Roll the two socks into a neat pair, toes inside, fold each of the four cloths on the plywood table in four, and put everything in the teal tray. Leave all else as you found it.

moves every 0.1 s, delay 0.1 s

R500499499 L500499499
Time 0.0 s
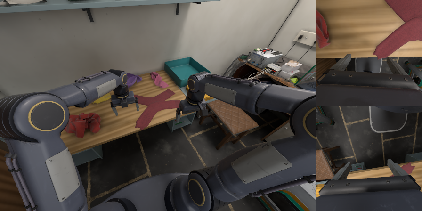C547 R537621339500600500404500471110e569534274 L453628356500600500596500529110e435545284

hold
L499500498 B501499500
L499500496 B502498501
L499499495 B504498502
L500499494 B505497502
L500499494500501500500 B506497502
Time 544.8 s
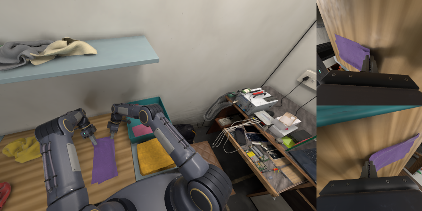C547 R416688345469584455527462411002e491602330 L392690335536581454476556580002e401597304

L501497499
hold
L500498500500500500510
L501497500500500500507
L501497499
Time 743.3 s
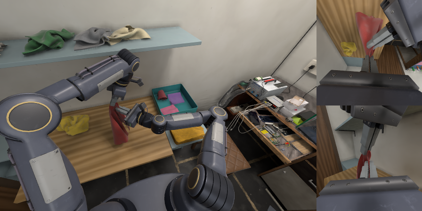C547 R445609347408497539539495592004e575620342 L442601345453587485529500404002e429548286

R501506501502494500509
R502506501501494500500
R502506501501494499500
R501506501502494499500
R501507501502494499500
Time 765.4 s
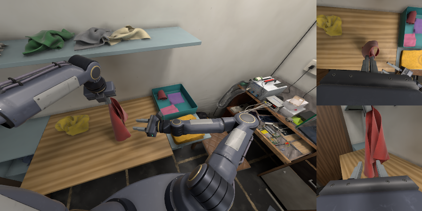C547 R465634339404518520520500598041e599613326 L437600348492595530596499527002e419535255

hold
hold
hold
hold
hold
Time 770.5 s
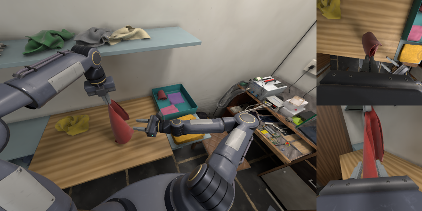C547 R465634339404518520520500598041e599613326 L437600347498600505593500536002e421539268

hold
hold
hold
hold
hold
R500500503499501499497 L500499499501498501500
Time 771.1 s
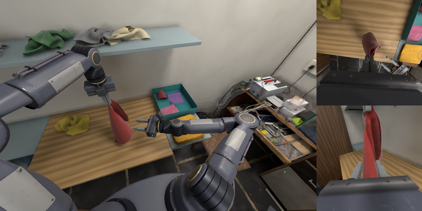C547 R465634339404518520520500598041e599613326 L437600347498600505593500536002e421539268

R500501507499501499496 L500499499502495501500
R500501508500501499500 L500499498503494501500
R500501508500502498500 L500499498503494501500
R500500508500502498500 L500499498502495501500
R500500508500502499500 L499499499502495501500
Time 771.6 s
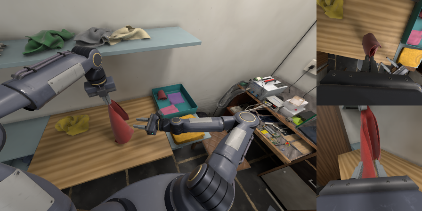C547 R466635343405521522522500597037e598609327 L437600347496600508590500544002e421538266

R500501509500502499500 L499500499502495501500
R500501509500502498497 L500499499502494501500
R500501508500501498496 L500499499502494501500
R500500507499501498500 L500499499502495501500
R500500508 L500500498503495501500
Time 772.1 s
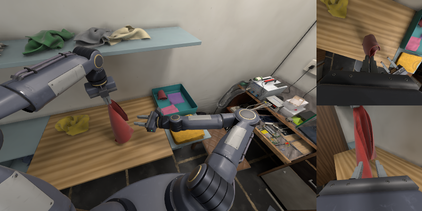C547 R466636348406523524525500597037e597607327 L437600347493599511586500552002e422538265

R500501508500502499500 L500499498503495501500
R500501504 L499499498501496501500
L499499499
hold
R500499499
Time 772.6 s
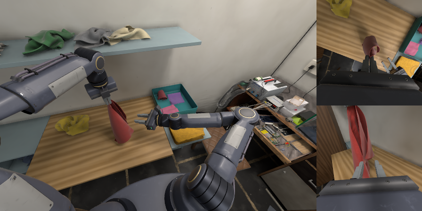C547 R466636351407525526527500596033e596605328 L437600347491599513582500558002e422537264

hold
hold
hold
hold
hold
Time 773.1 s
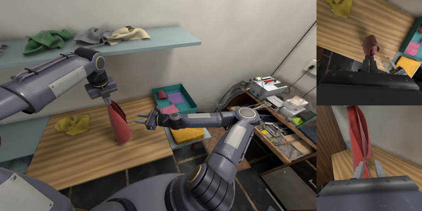C547 R466636351407525526527500596033e596605328 L437600347491599513582500558002e422537264

hold
hold
hold
hold
hold
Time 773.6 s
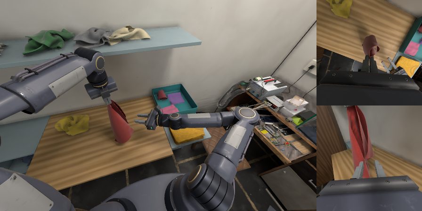C547 R466636351407525526527500596033e596605328 L437600347491599513582500558002e422537264

hold
hold
hold
hold
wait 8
R489489503500496499503
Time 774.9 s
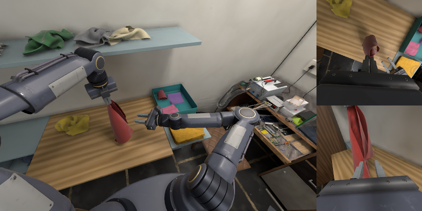C547 R466636351407525526527500596033e596605328 L437600347491599513582500558002e422537264

R478479506500492499505
R474478506500490500500
R477485505500491500500
R481493503500495500500
R483498502
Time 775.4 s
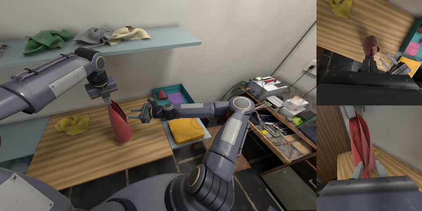C547 R454628354404526513513501599038e585592334 L437600347491599513582500558002e422537263

R485503501
R488504500
R492503499
hold
hold
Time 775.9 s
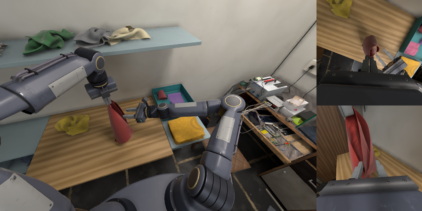C547 R449630355404526513513501599038e580595337 L437600347491599513582500558002e423537263

hold
hold
hold
R497500499
R494501500
R493501500
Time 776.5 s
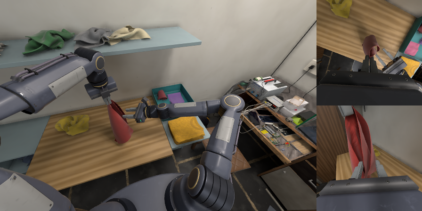C547 R448630355404526513513501599038e579595338 L437600347491599513582500558002e422537263

R494501500
R494501500
R493501501
R493501502
R494501502
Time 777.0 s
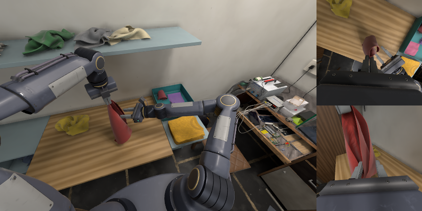C547 R445631356404526513513501599038e577596339 L437600347491599513582500558002e422537263

hold
hold
R500499499
hold
hold
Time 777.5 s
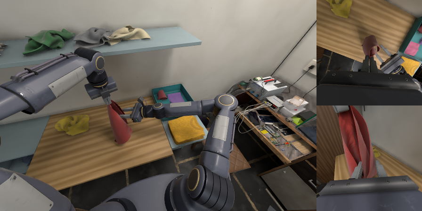C547 R444631356404526513513501599038e575596340 L437600347491599513582500558002e422537263

hold
hold
hold
hold
hold
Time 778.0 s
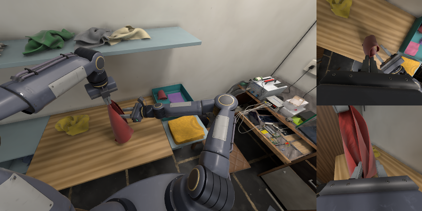C547 R444631356404526513513501599038e575596340 L437600347491599513582500558002e422537263

hold
hold
R500500499500500500462
hold
hold
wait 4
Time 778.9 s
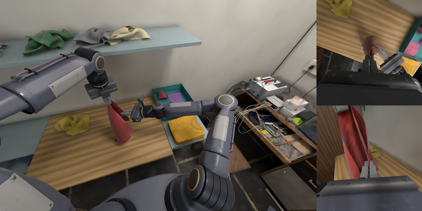C547 R444631356404526513513501599003e575596340 L437600347491599513582500558002e422537263

hold
hold
hold
hold
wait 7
R509496498500498496500 L502499499502506500500
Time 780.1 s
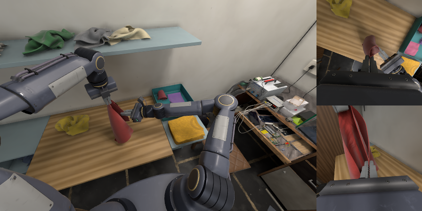C547 R444631356404526513513501599003e575596340 L437600347491599513582500558002e422537263

R517494497500497492500 L505498500503513501500
R520493497500496491500 L506497500503515501500
R520493498499496491500 L506499500503515501500
R520492499499496490500e496457478 L506499501503515501500
R519492499499497490500e495461478 L506498500503516501500
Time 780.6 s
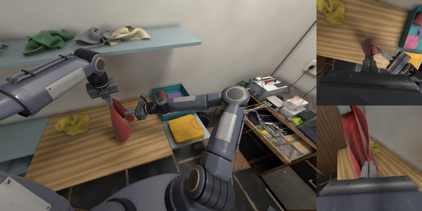C547 R451629356407537508508500600003e576577333 L439599348493598519592499540002e421537261

R518493500500497490500e492465479 L506498500503516501500
R518491501500496491500e491468480 L506498501503516501500
R518491502500496491500 L506499501504515500500
R518491503500497490500 L506499501504516500500
R517491502500496489500 L506498500505516500500
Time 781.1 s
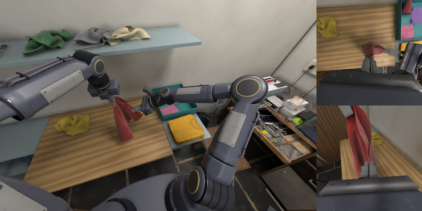C547 R462624357416554501501500600003e571556319 L443599349498596527600499509002e419536258

R517490502500496490500 L506497501505517499500
R517490502500497490500 L506498501505517499500
R517490502500497490500 L506499502505516499500
R516489502501496490500 L507498501505516500500
R515489502501496490500 L507498501505517499500
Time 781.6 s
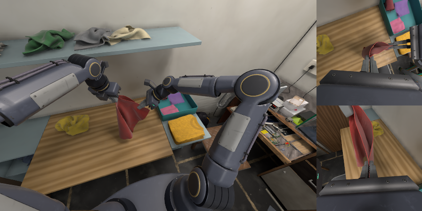C547 R471620359426567497496500600003e568549313 L446598350507594533598499482002e417536256

R515489502501496490500 L507498501505517498500
R515489502501496489500 L506499501505516497500
R515488502501497489500 L507498501504516497500
R514487502501497490500 L507498501504517497500
R514487502501496490500 L508498501505517497500
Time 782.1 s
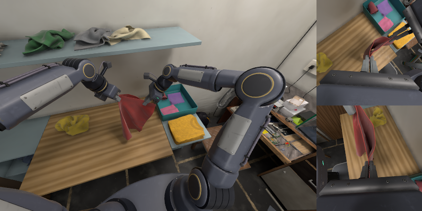C547 R479614361440580494489499599003e564545308 L449598351521590537589498454002e415537254

R514487501501496490500 L508498501505517497500
R513487501502496490500 L507498501505516497500
R513487502502496490500 L507498501505516497500
R512487501502496490500 L507498500504516496500
R512486501502497490500 L508498500503516496500
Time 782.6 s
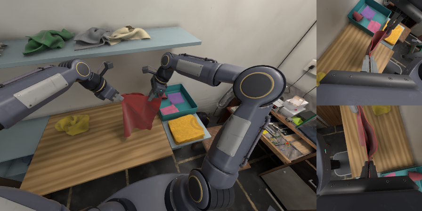C547 R486607362458590493482499598003e561543307 L454597352538585535568500427002e410539257

R512486501502497490500 L508498500503516495500
R512486501502496490500 L508498500502515495500
R511486501503496490500 L508499500502515495500
R510486501503496490500 L508498500503515496500
R510485501502497490500 L508498500503515495500
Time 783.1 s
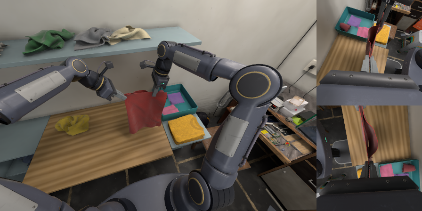C547 R492601363474596494476499597003e558542306 L458596353553580527547498412002e406543261

R509486500502497491500 L508498500503515495500
R506491500501498494500
L501499499501503499500
L501499498500501500500
hold
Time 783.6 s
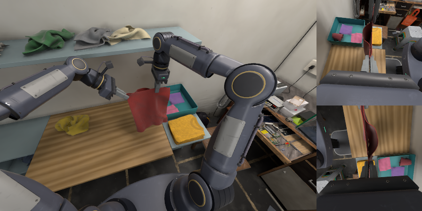C547 R495595364486599496472500596003e555542307 L460596353562576519530500404002e404547266

hold
hold
hold
hold
hold
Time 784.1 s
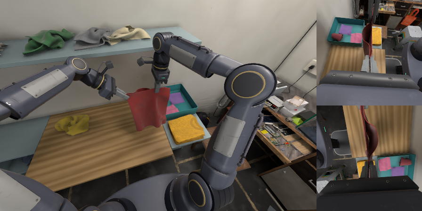C547 R495596364486599496472500596003e555542307 L460596353562576518529499404002e404547267

hold
hold
hold
hold
hold
hold
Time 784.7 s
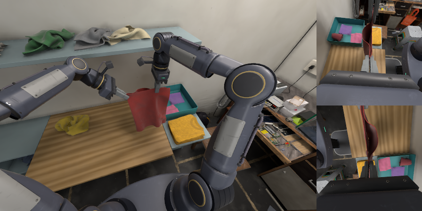C547 R495596364486599496472500596003e555542307 L460596353562576519529499404002e404547267

hold
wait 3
R501499499500500500509
hold
hold
hold
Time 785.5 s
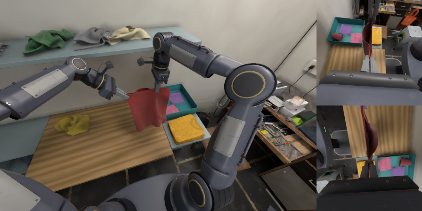C547 R495595364486599496472500596004e555542307 L460596353562576519529499404002e404547267

hold
hold
hold
R501499499
hold
hold
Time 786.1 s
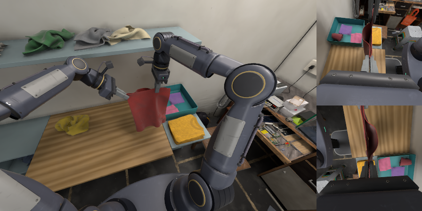C547 R496595364486599496472500596004e555542307 L461596353562576519529499404002e404547267

hold
hold
R502499499
R504499500
R506499500
R508500501
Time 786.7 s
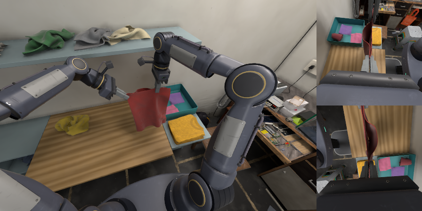C547 R496595364486599496472500596004e556542307 L461596353563576519529499404002e404547267

R508500501
R508499501
R508499501
R508499501501500499500
R508499501
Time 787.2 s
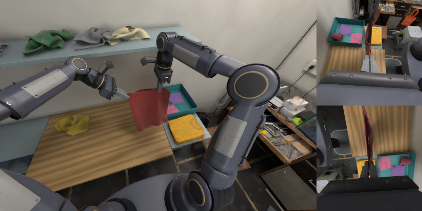C547 R499596365485599496472500596004e557541306 L461596354563576519529499404002e404547267

R508499502e505502502
R508500502e505503502
R509500502 L498500499
R508499501
R508499501
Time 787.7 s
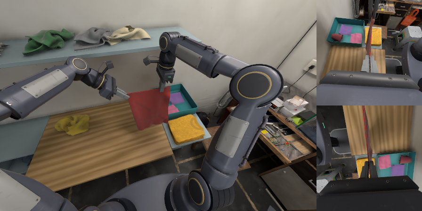C547 R502596366486599496471499596004e558542306 L461596354563576519529499404002e404547267

R507500501
hold
hold
hold
hold
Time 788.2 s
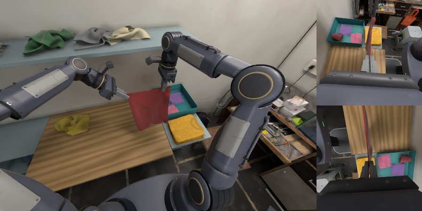C547 R504596367486599496471499596004e559542306 L461596354563576518529499404002e404547267

hold
hold
hold
hold
hold
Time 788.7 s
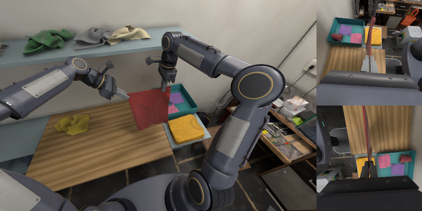C547 R504596367486599496471499596004e559542306 L461596354563576518529499404002e404547267

hold
hold
R502499499500500500490
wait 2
R501499499
R500499499
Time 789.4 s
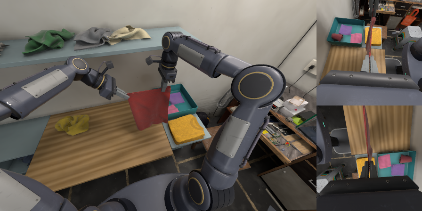C547 R504596366485599496471499596003e559542306 L461596354563576518529499404002e404547267

R500499499
hold
hold
hold
hold
